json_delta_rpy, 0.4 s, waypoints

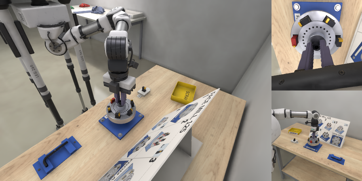R 748 5 942, 0 0 -100, 95 30 0, 15. Base. Camera 1058 -244 1329, -52 57 -64, 72 69 2

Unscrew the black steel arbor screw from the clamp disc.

{"arm": {"position": {"x": 0.0, "y": 0.0, "z": 2.0}, "grip": 0.27}, "base": {"forward": -0.1, "left": 0.0, "turn_left": 0.0}}
